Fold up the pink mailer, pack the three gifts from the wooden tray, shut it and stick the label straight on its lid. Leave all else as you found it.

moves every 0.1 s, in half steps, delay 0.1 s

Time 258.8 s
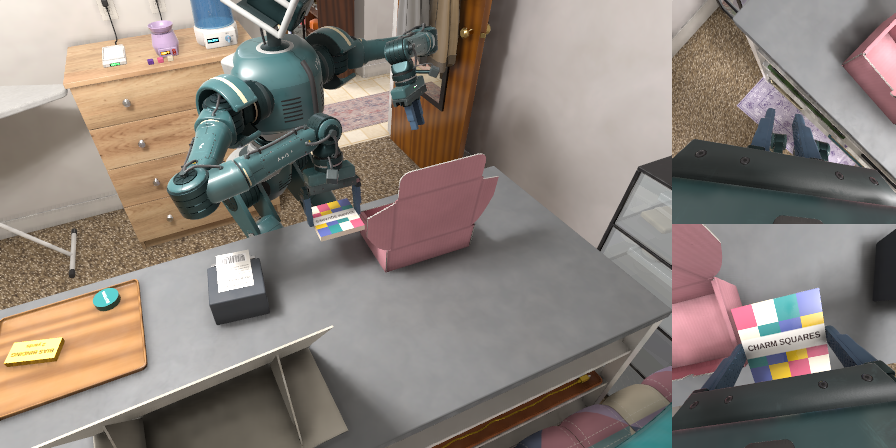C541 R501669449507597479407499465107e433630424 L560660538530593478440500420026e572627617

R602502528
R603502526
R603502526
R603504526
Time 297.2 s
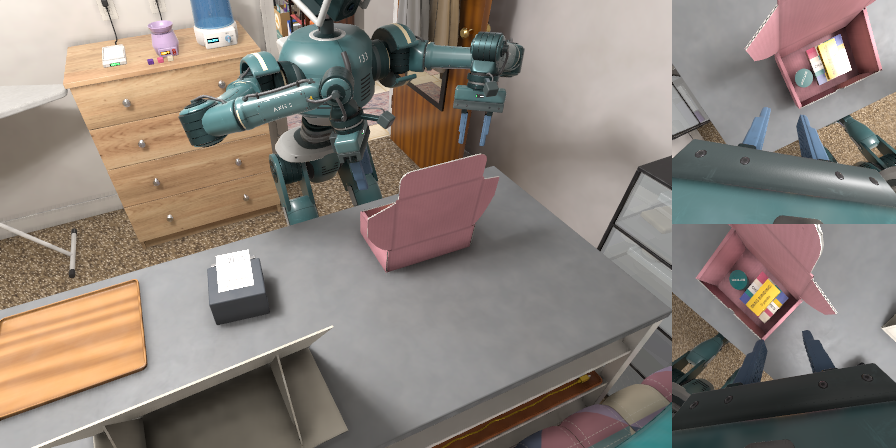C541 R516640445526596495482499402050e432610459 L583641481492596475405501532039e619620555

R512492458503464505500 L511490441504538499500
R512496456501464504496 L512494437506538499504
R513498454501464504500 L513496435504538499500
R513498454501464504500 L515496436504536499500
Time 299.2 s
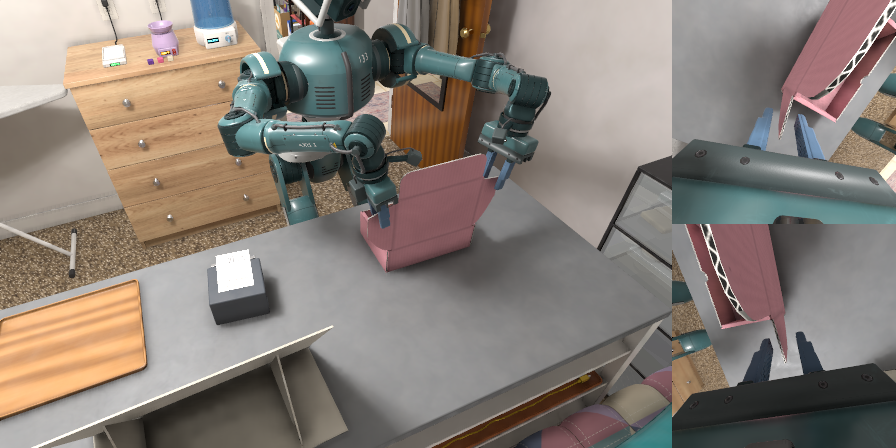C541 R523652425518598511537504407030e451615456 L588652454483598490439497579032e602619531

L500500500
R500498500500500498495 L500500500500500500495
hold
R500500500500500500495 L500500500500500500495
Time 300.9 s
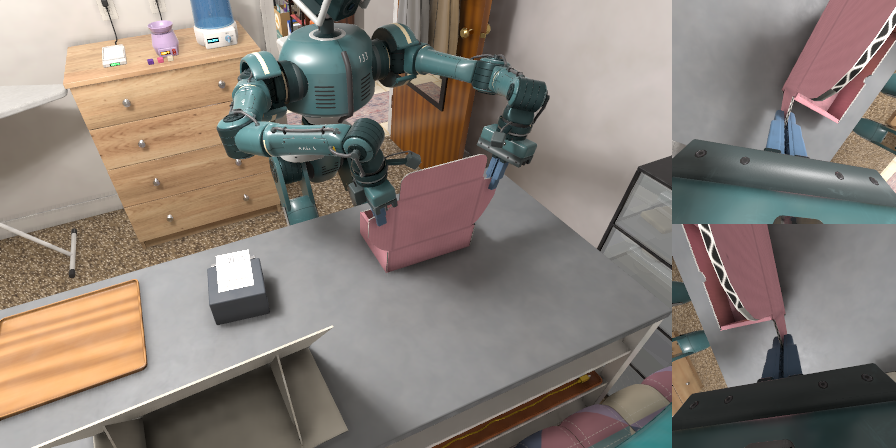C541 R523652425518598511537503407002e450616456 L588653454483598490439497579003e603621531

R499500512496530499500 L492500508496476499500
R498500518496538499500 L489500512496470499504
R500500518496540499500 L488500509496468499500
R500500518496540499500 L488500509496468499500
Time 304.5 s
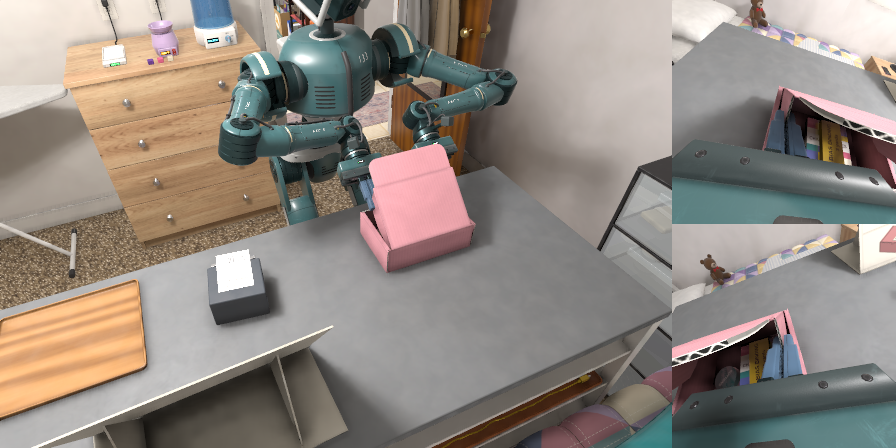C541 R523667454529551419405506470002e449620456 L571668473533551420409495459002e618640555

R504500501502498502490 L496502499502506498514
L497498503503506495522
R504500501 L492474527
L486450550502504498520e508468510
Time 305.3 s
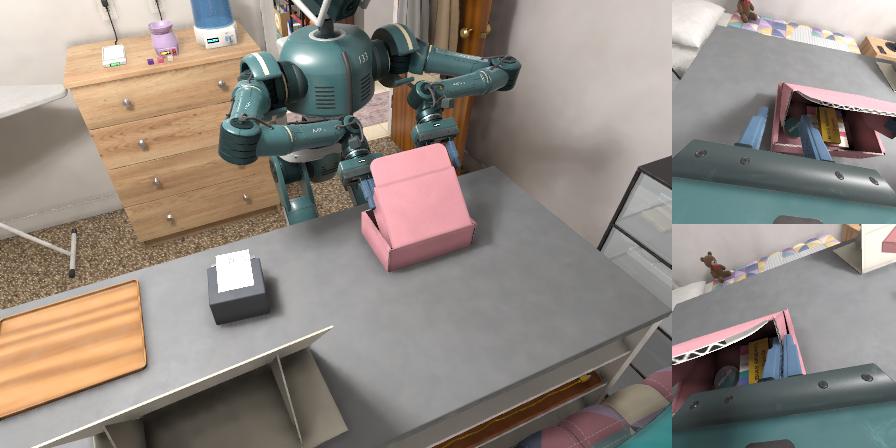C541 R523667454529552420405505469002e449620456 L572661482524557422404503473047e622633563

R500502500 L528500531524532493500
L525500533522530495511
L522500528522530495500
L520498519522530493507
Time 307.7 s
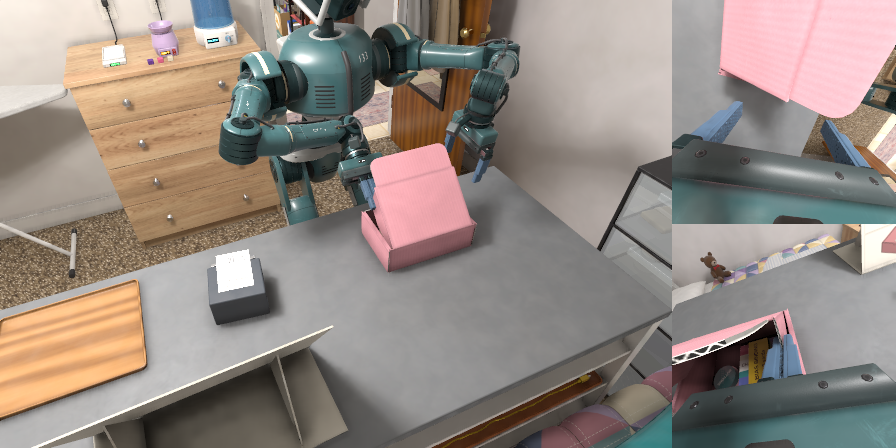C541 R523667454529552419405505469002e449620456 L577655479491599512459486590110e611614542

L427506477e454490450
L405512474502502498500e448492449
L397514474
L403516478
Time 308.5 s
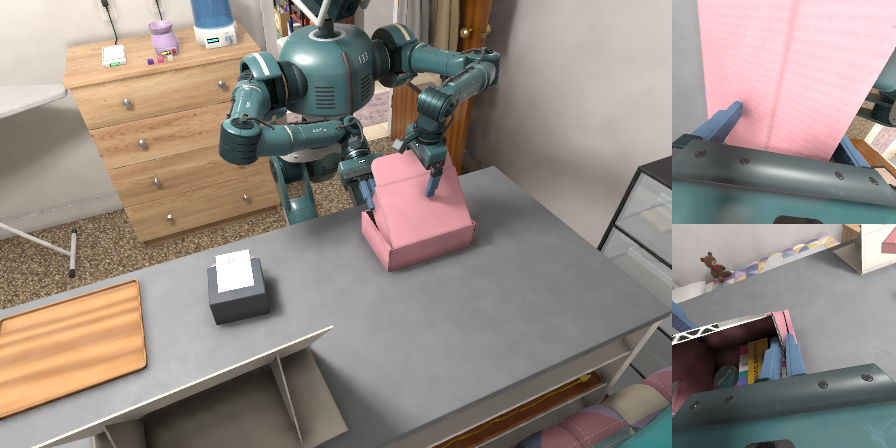C541 R523668454529551419405504469012e449620456 L550658471494599516464483592110e594613525

R483470521
R479450546
R487460540e512476503
hold
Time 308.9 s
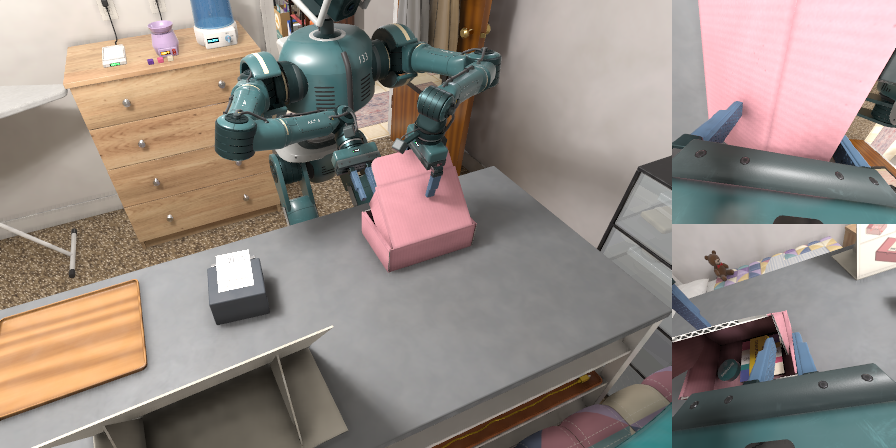C541 R520661460530552420406503466024e447617456 L550658471494599516464483592110e594613525

hold
R498502500
hold
hold
R497500495512496492500
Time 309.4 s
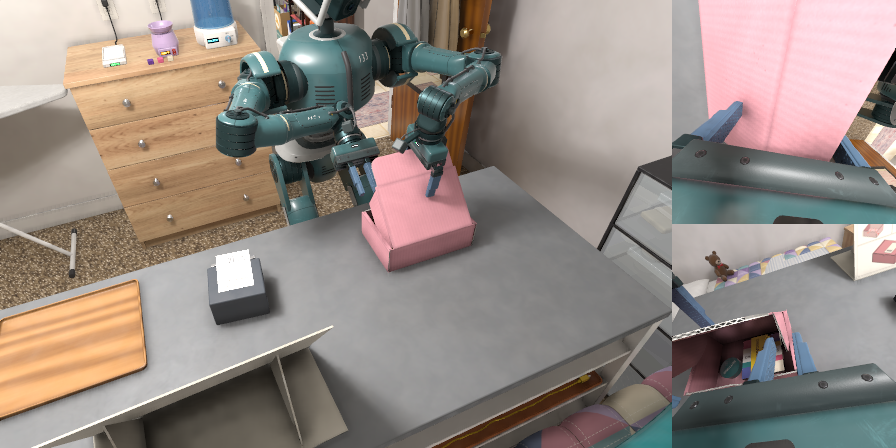C541 R519660460530552420406503466024e448615456 L550658471494599516464483592110e594613525

R490500490526494485500
R485500486533492483500
R483502486533492483503
R479500485533492483500
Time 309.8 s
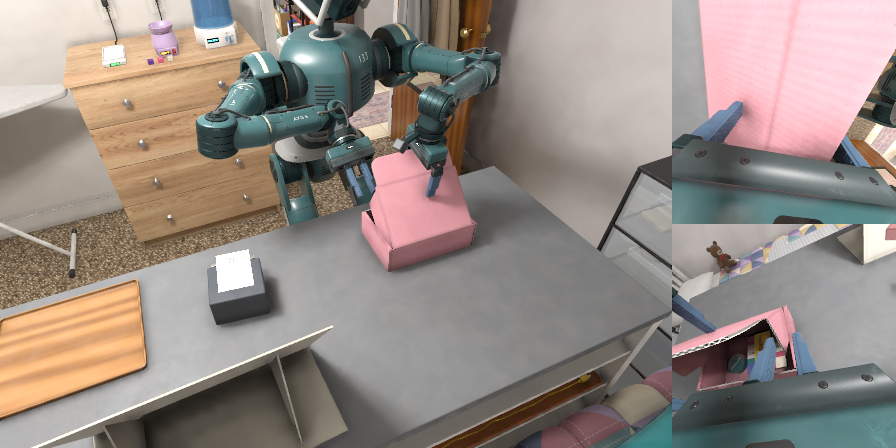C541 R517660459538560430408516464024e435617457 L550658471494599516464483592110e594613525

R472498487533492483500
R466498494533492483500
R467498503533492483500
R469498511533494483500
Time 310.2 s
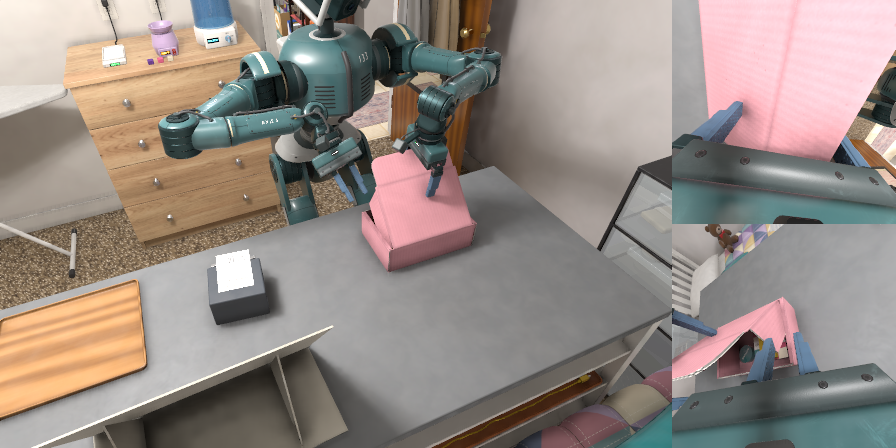C541 R512660456549570448413535465027e413620463 L550658471494599516464483592110e594613525

R471496518533494481503
R477496528533492481500
R485496531533492483500
R497494522535492483500
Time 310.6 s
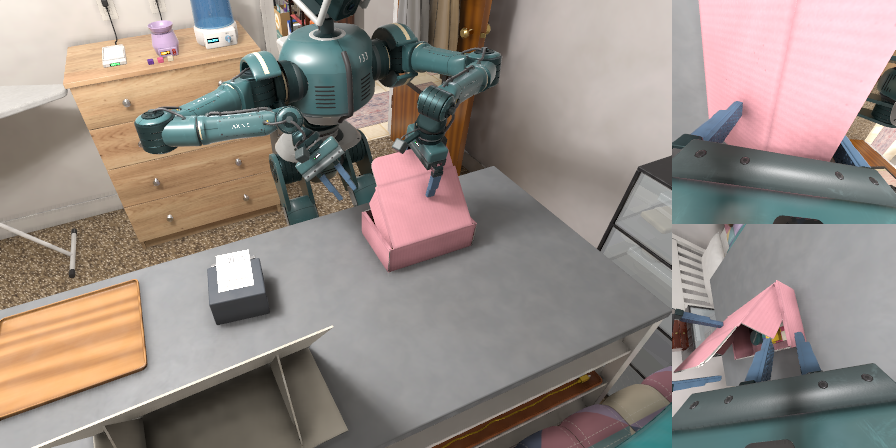C541 R506659460561572468421554472030e397622473 L550658471494599516464483592110e594613525

R506494508535492483500
R509494498533492483500
R509494498533492483503
R511492498533494481500
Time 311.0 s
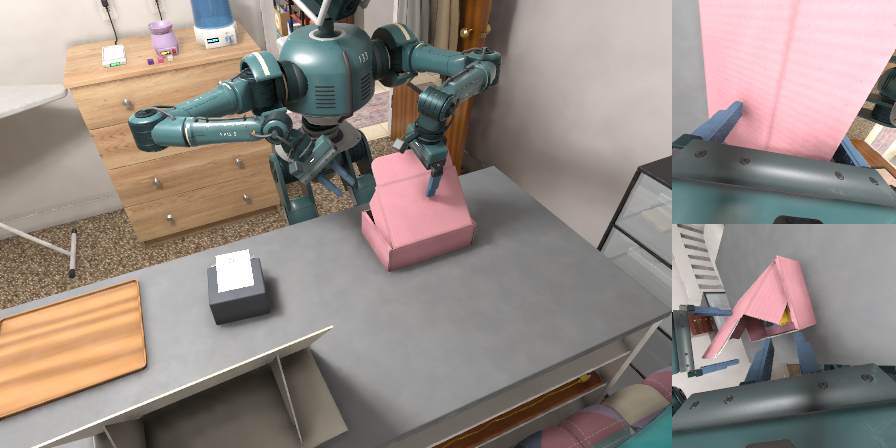C541 R506658463571569489430569483030e393624477 L550658471494599516464483592110e594613525

R510490500533494481500
R508490500533492483500
R509490498533492483500
R509490498533492483500
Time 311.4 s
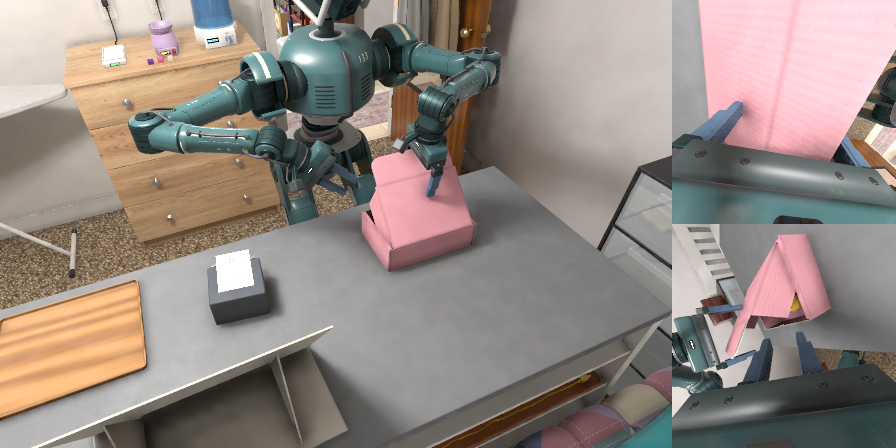C541 R508656462580560509440580498033e392625478 L550658471494599516464483592110e594613525

R509490498533492481500
R508490500533492481503
R508490500533492483500e510512490
R507488497533492483500e513510489
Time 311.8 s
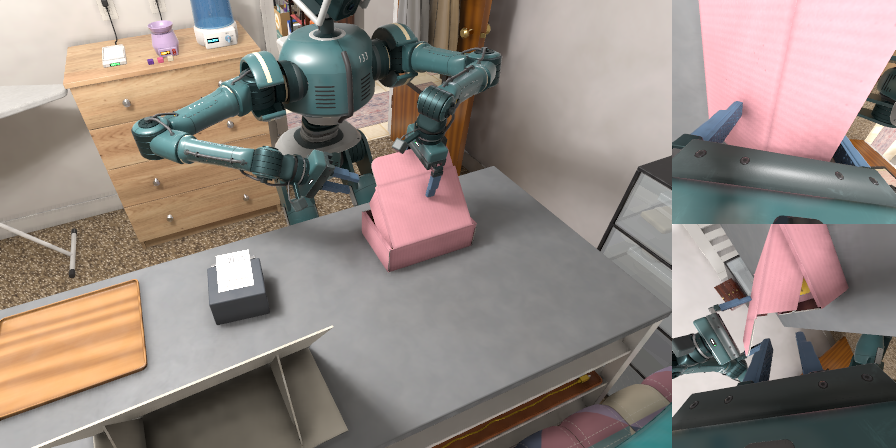C541 R510654462586544526451586514036e394629477 L550658471494599516464483592110e594613525

R507488495533492483500
R507488495533494483500
R507486495533494483500e517532489
R507486495533492481503e518554494
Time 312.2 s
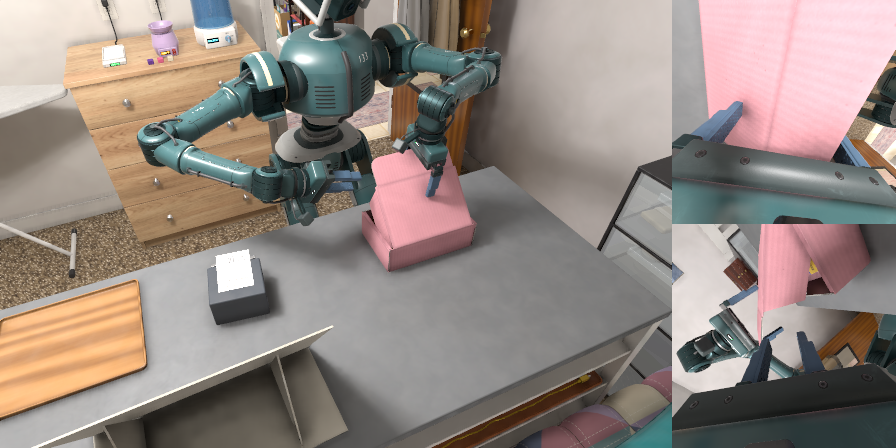C541 R511651461588526540460586533036e397632474 L550658471494599516464483592110e594613525

R507486495533492481500e521574499
R505488495533492483500e524580503
R505488495533492483500e527580506 L500502500
R506486493533494481500e531576509
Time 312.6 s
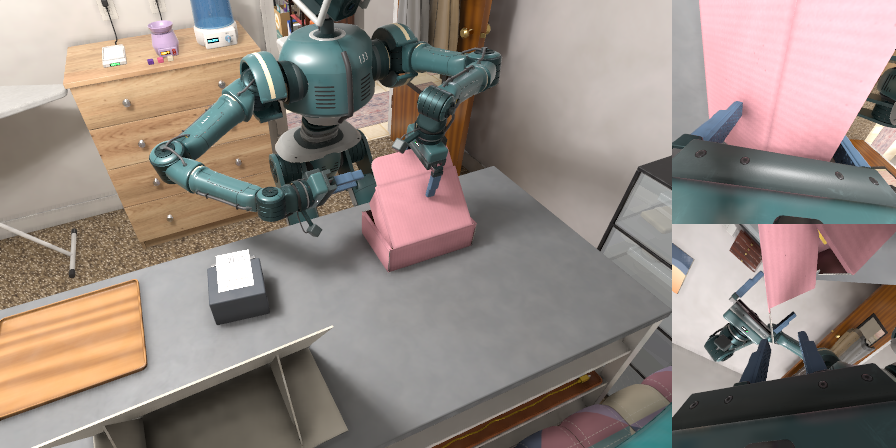C541 R513648460587503548469580551039e401645474 L550658471494599516464483592110e594613525

R504486493531494482500e530570511
R503492495521496490500e521544509
hold
hold
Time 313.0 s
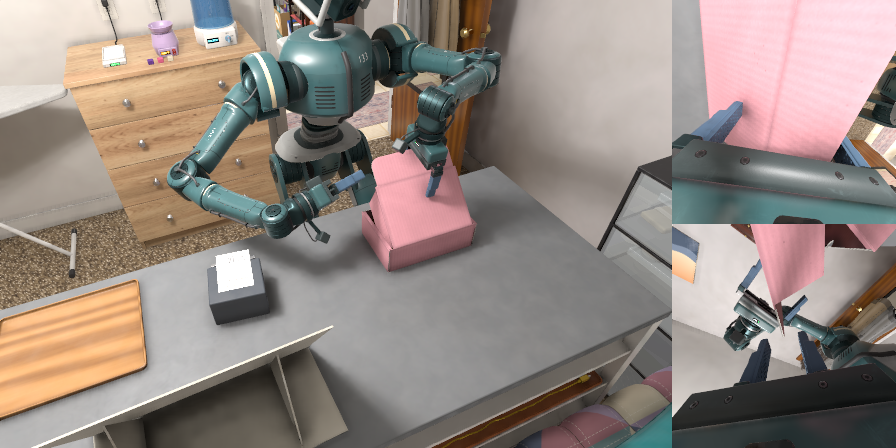C541 R513646458585484551474571565039e407659476 L550658471494599516464483592110e594613525

hold
R523494516500500500497e515518499
R547488529e533536499
R559486538e545544500
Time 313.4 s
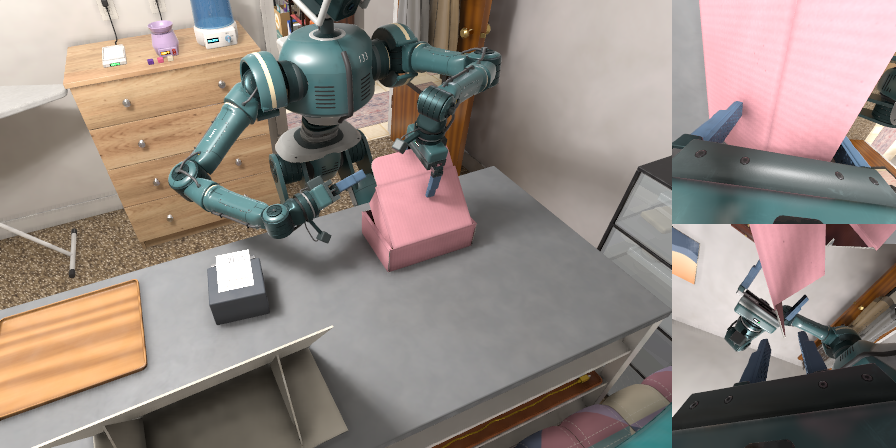C541 R515646459584483551474571566036e408660476 L550658471494599516464483592110e594613525

R554486533502500500500e543538502
R534492522
hold
R500500500500500500497
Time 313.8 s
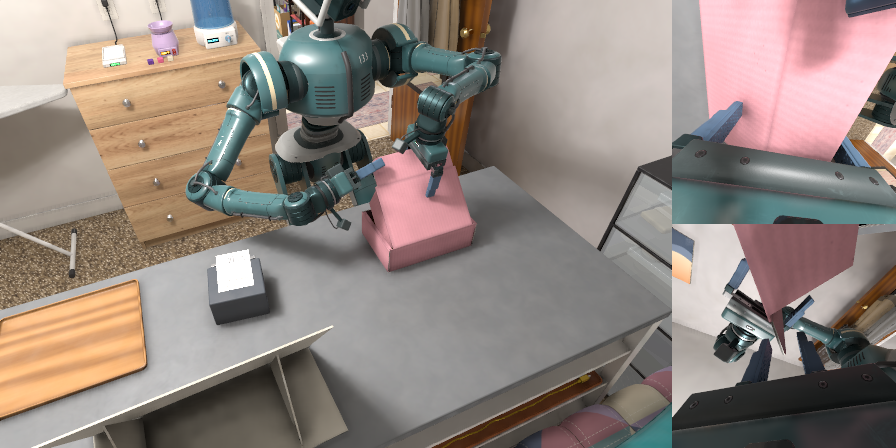C541 R526643466584483551474570566036e416668476 L550658471494599516464483592110e594613525

R500500500500500500486
hold
R500500500
hold
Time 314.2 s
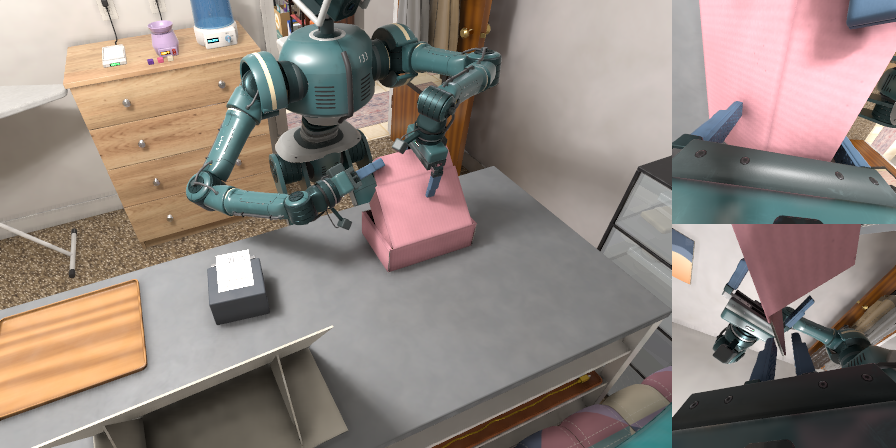C541 R526643466584483551474570566022e416668476 L550658471494599516464483592110e594613525

R500500500498500500489
hold
R500500500
hold
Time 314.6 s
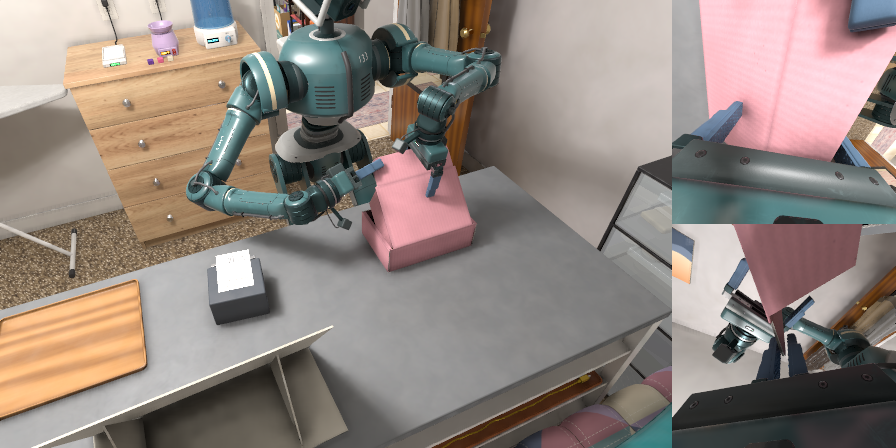C541 R526643466584483551474571566011e416668476 L550658471494599516464483592110e594613525

R500500500502500500489
hold
hold
hold
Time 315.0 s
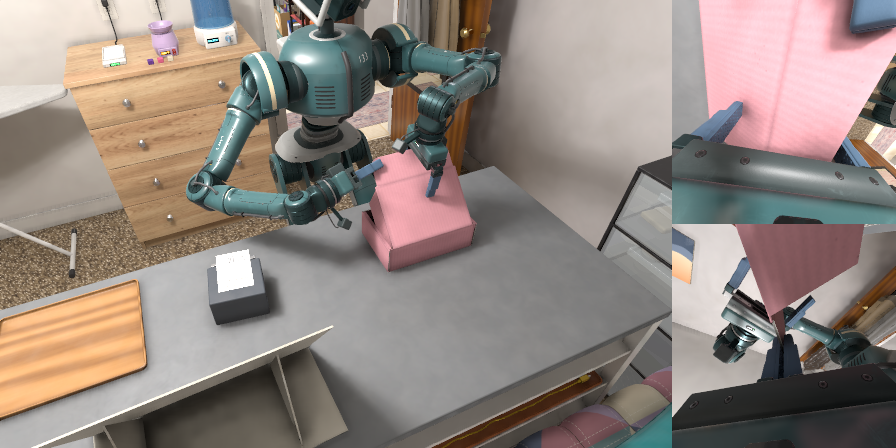C541 R526643466584483551474570566003e416668476 L550658471494599516464483592110e594613525

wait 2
R500502500498498500500
R499508504485498494500e510518509 L498500502
R496514507472500489500e516526512 L497500503498500500500
R496518509466500486500e510520510 L495502505
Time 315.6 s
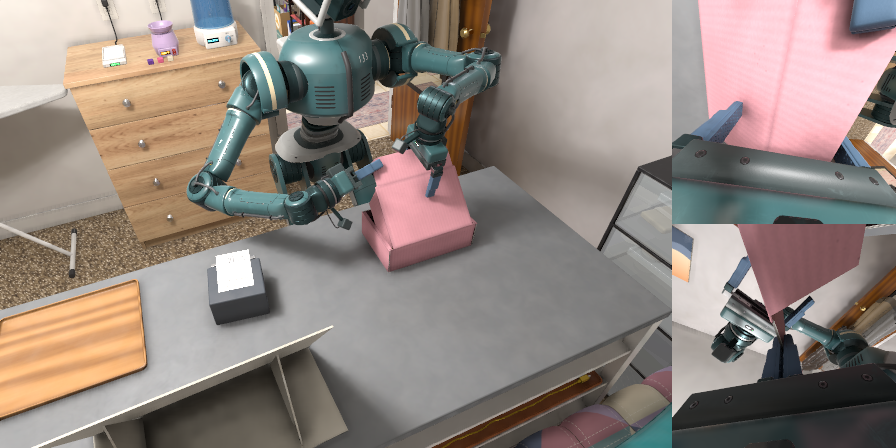C541 R525643467584484552475574563002e417669476 L550658471494598516464483592110e594613525

R496518509464500486500
R498518508462500485500 L495502503
R499516506462500485500 L495502503498500500500
R499516506462500485500
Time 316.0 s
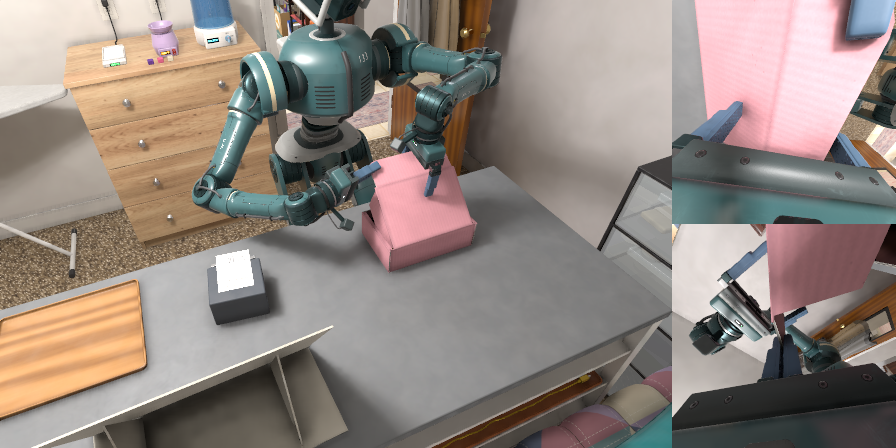C541 R525647469582488556484589543002e418672478 L549659472494599515464484592110e594613525

R499516504462500487500 L497500503
R499518504460502487500 L497502503
R500518502460502485500 L496502501
R500518502462502485500 L496504501
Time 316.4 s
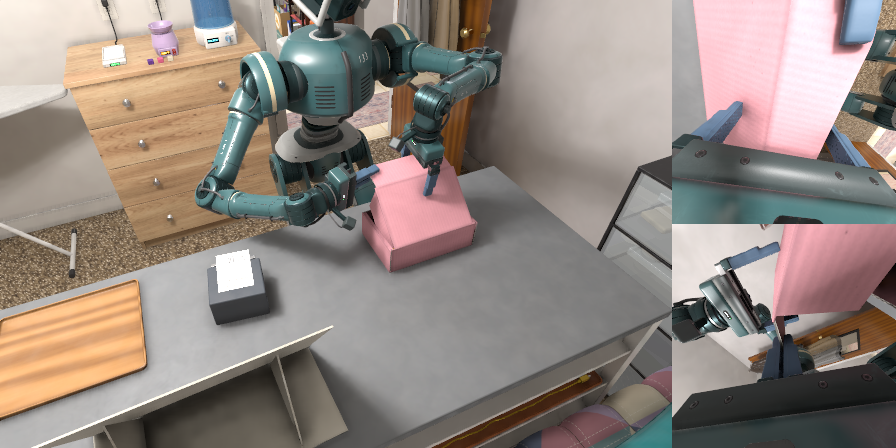C541 R524651470581495558493598518002e419674479 L548659472495599514464485592110e595613525

R500516500462502487500
R500518500462500487500 L498506500
R502518498460500485500 L496508499
R502518498460500485500e498500500 L497510497
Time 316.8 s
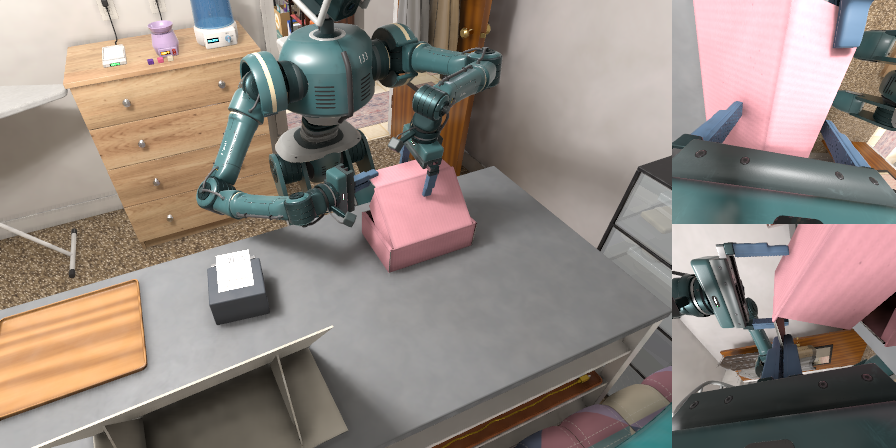C541 R524655471581502558503600492002e420675480 L548659472495599514464485592110e595613525

R502518498462502487500 L498510498
R502518498462502487500 L498512498
R503516497462500485500 L499514496
R503516497462500485500 L499516494
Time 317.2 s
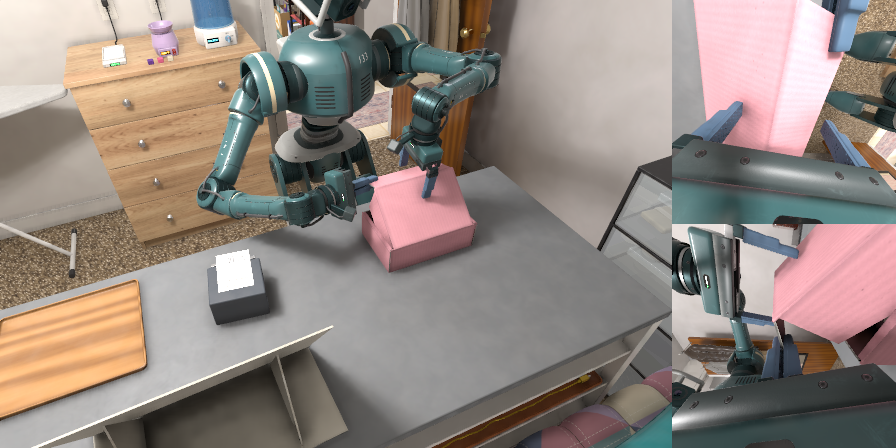C541 R524659470582509556513593466002e419676480 L547660472495599513464486592110e594614525

R503516495462500487500 L502518492
R503516495460500487500 L502520490
R503516495462500487500 L503522486502500500495
R503516495462500485500 L506526483
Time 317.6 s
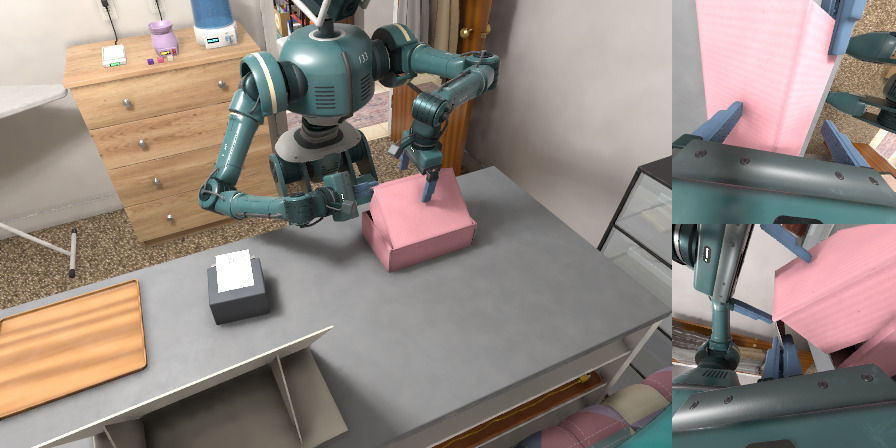C541 R524662469583515553523579443002e420677481 L548662470495599513464486592110e593615524

R504514493462500485500 L506528481500500500488
R504514491460500487500 L507530479498500500500
R504512493464500488500 L506532481498500498500
R503506495477500493500 L507524487
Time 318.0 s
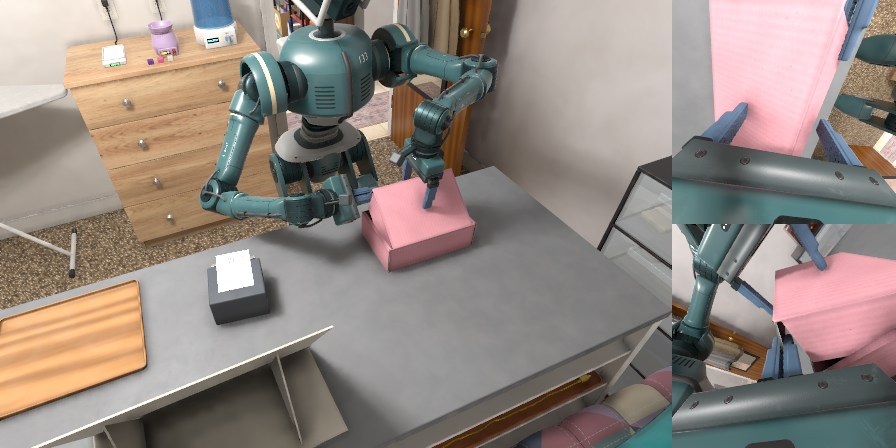C541 R525666468585519549529559425002e420679483 L549666465495599511464488592097e592617523

R500500498490500498510
R500496500
R499496504
R500498500498500500500
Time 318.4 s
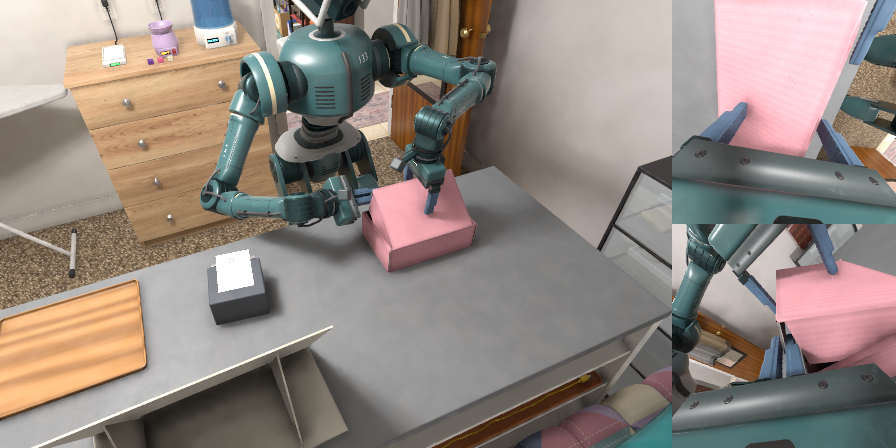C541 R525667468586521547531551420011e420679484 L549668464496599510463489592099e591618522

R496500499
R480494489
R462490479
R451488472
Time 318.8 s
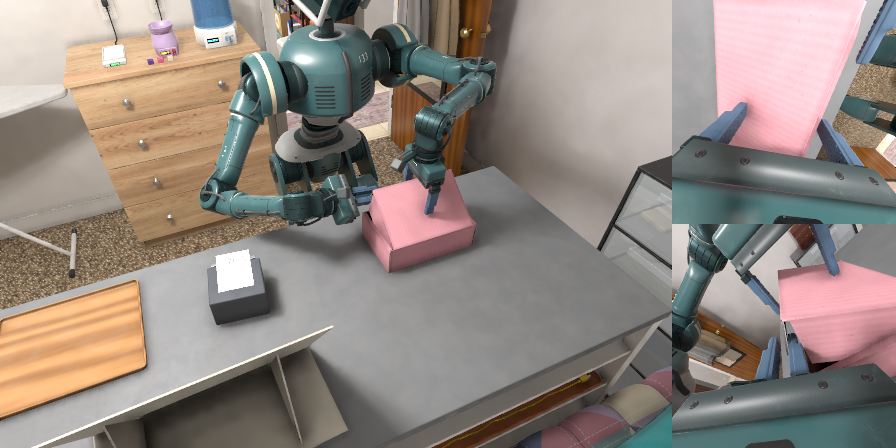C541 R524666467586521547532550419013e419679484 L549668464496599510464489592099e591618522

R453492473498500500505
R472504477486498497500
R492516480474498496507
R504520482466498494500 L504508499
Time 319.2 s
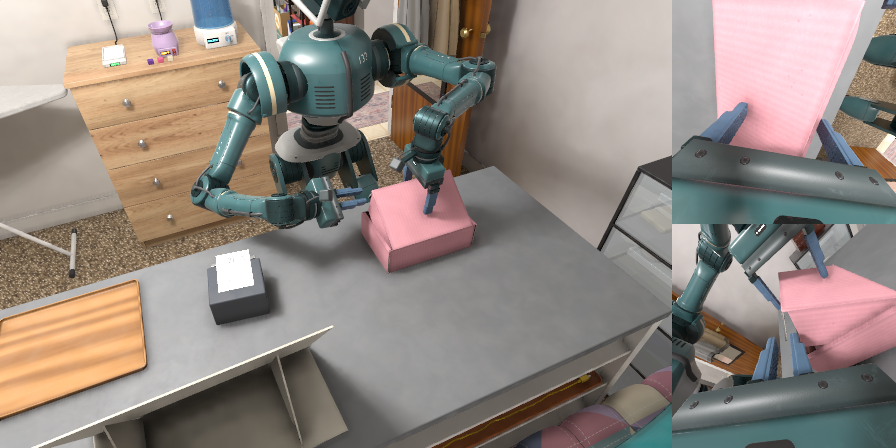C541 R515665462586522546532546417018e414676484 L549668464496599510464489593098e591618522

R504520481464498494506e500496498
R504522481464498494500
R504522481464498494506
R504522482464498494500
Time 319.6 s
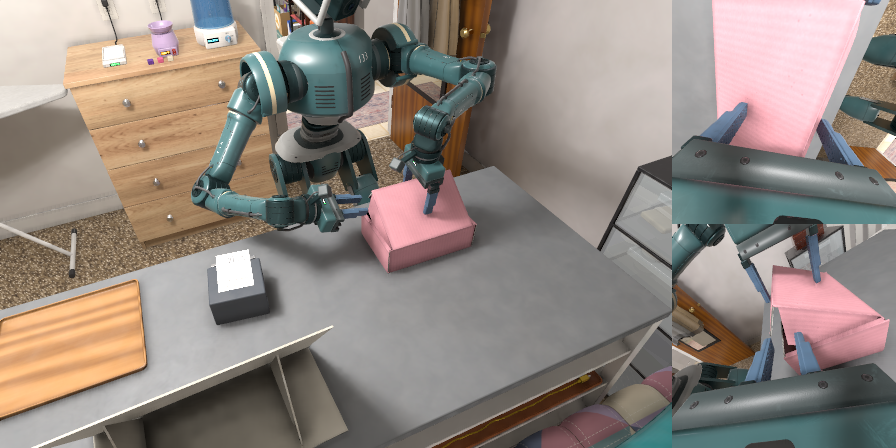C541 R516669458587529541535522409030e415676484 L549668464496599510464489593098e591618522

R504518482466498494500
R503512488480500497500
hold
hold
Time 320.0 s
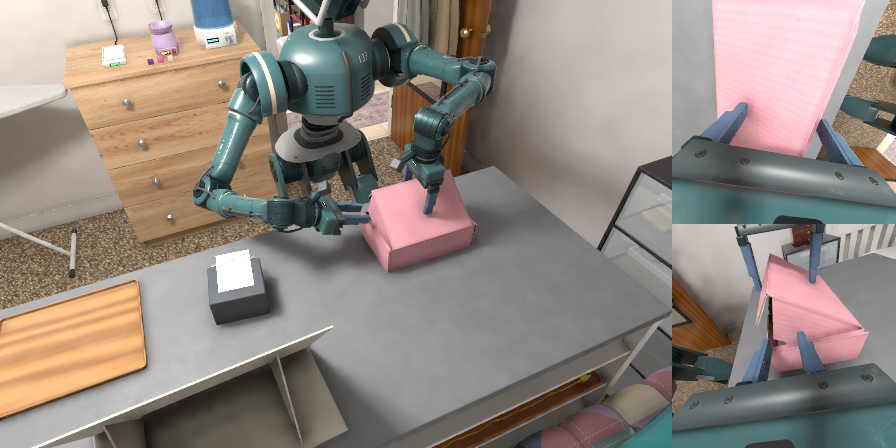C541 R516672455587534535537500407036e415677484 L549668464496599510464489593098e591618522

R500500498500500500500
hold
R502502498
R513512505
R522524509
R519532508
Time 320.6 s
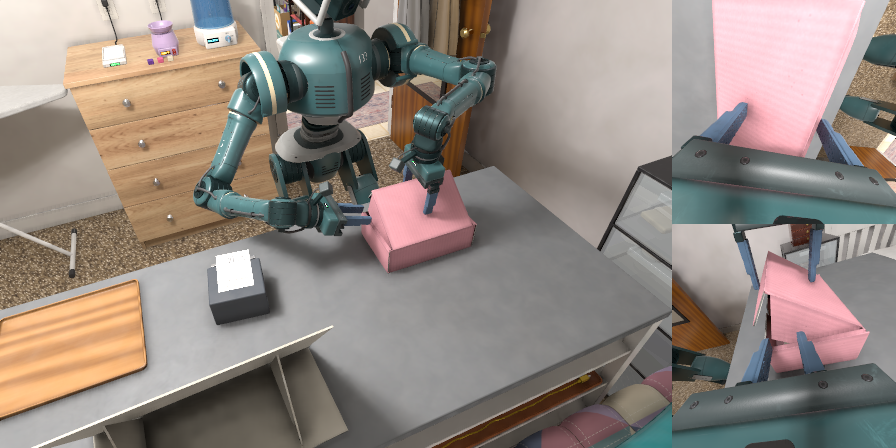C541 R518674456587534534537500407036e416677484 L549668464496599510464489593098e591618522

R508532502 L505508497500500500488
R502522500 L506516493493500496500
L505522489485500494485
R500522502 L501526494483500494500e516496512
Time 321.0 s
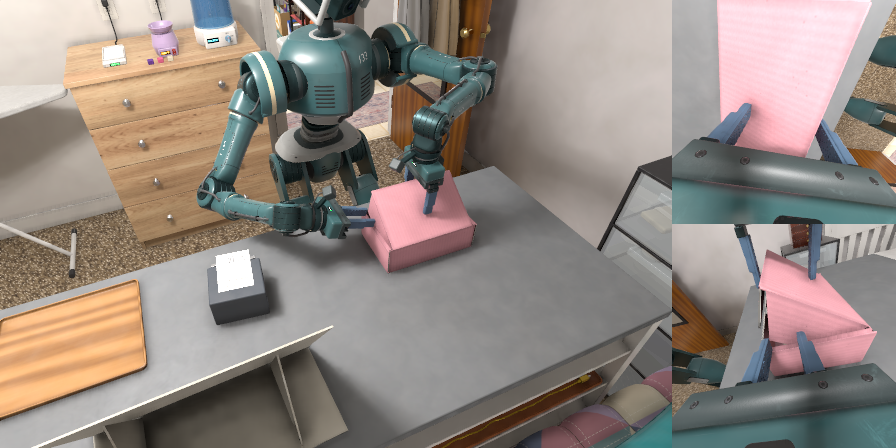C541 R520676456588532534536499407036e417679486 L549669463498600505464495593084e592618522

L500528498483500492500e516500512
L500528500485500493500e516504512
L500528502489500495500
L500522500494500499500
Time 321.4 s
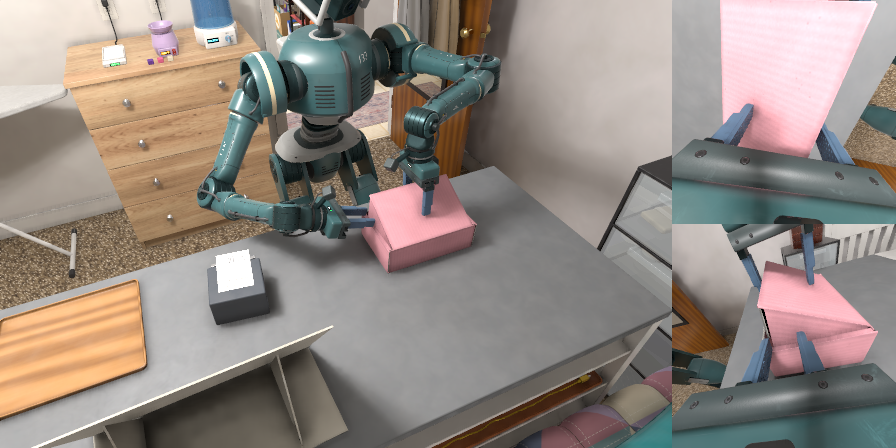C541 R519676457588532534536499407036e417679486 L549673463504600491464510593082e595618525

hold
hold
hold
R485506493 L499512504504500501512
R470488489501500504500 L496516509504500501523
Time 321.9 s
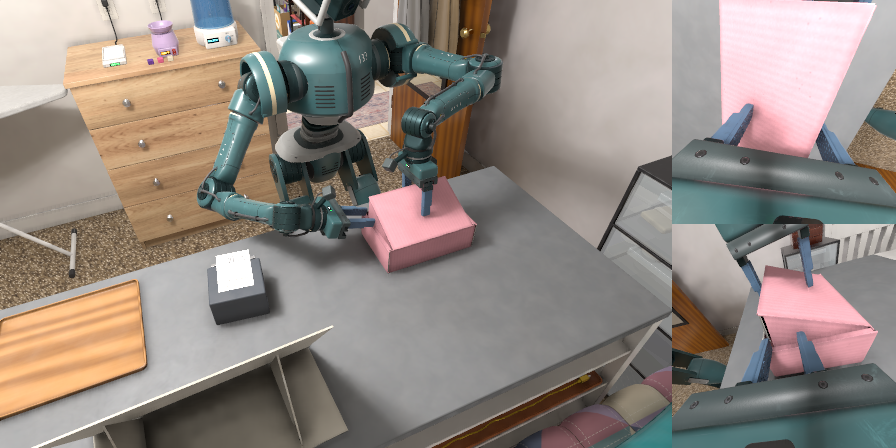C541 R519676456588532534536499407036e417680486 L549674464504599488464513592082e596618526

R468472495506506499500 L497516512
R475468511513512495500 L497512514506500501511
R481474522521518490500 L497516512513500505500
R485478527525522487500 L498522510519500508500
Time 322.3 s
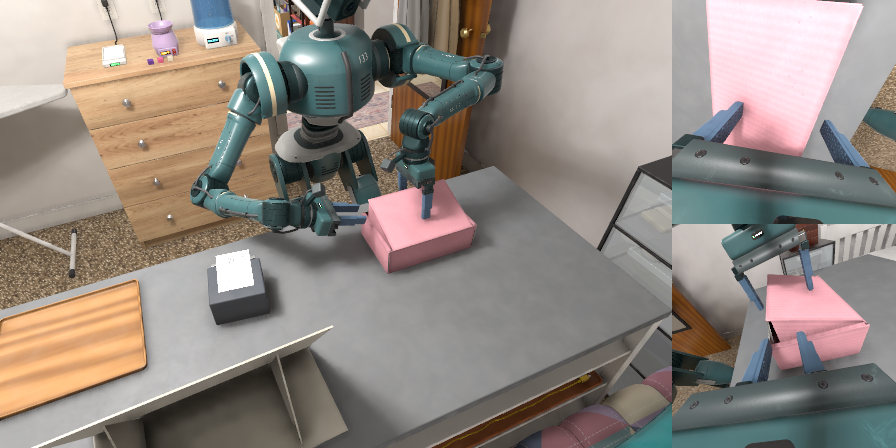C541 R514672456590530532532504405036e412678488 L548675466504599489464512592108e597619526

R489480530527524488500 L499524506517500506500
R488480532527524488500 L499522504512500503500
R487480530528522486500e463504555 L502516502
R485482527528522486500 L502504502504500501495
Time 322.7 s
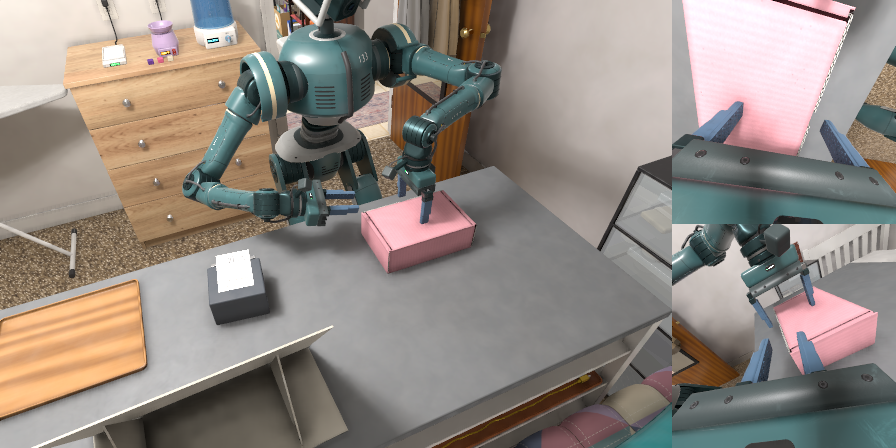C541 R511667462596517521517520404036e403680498 L547679467500600499464502593108e596622525

R481486522528524486500 L503478497
R476488517527524488497 L505448489502500500479
R469490509527524488500 L508434467
R462494504526522485500 L514440450500500500465
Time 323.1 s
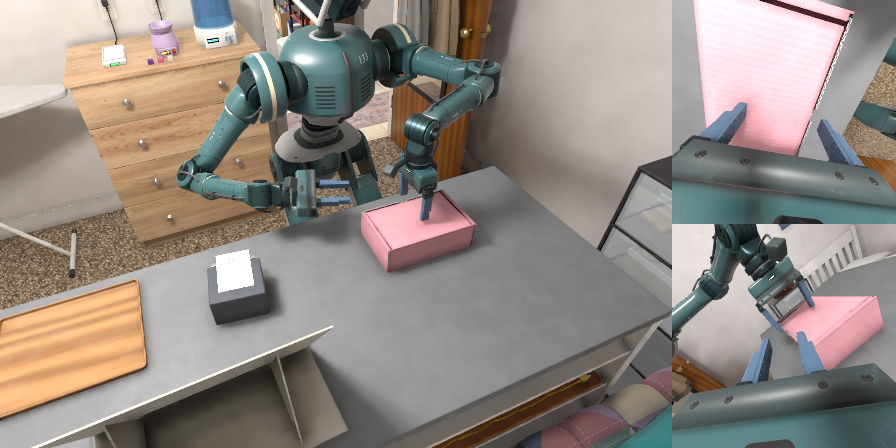C541 R507664467600505506503539408033e396680511 L548674466500600500464501593095e595620525

R456498496526522485500 L516448438e458472476
R449502488528524486500 L516452440e454472475
R446502486527524488500 L511470461
R444504483527524488500
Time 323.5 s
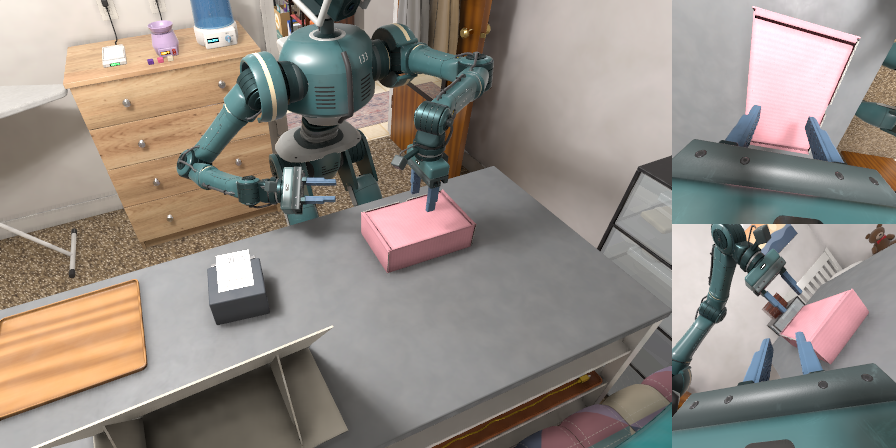C541 R497663467599495489493556418033e392681527 L551662454500600500464500593060e587614520

R444504483526524485500
R444506483526522485500
R444508483527522488500
R443508481527524488500
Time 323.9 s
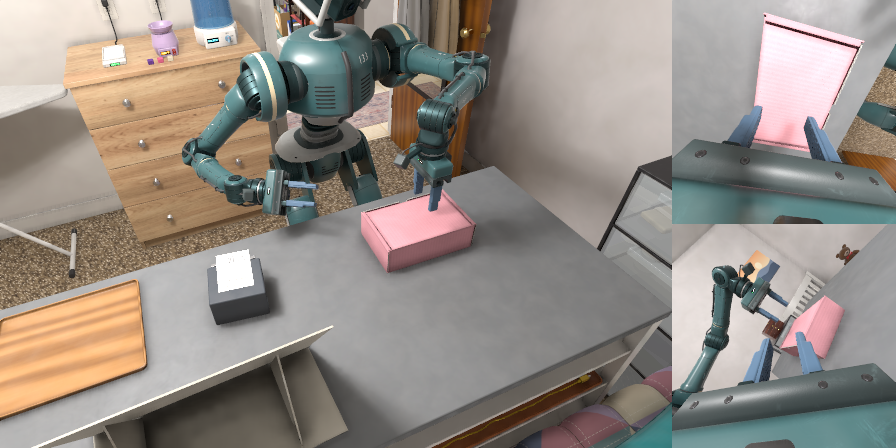C541 R485664463595490471487572432033e392680542 L552661453500600500464500593060e586613519

R441508480528524486500e500486551
R439510478528524486500e500484543
R439514472527524488500e500486537
R437516469525524487500e499486531
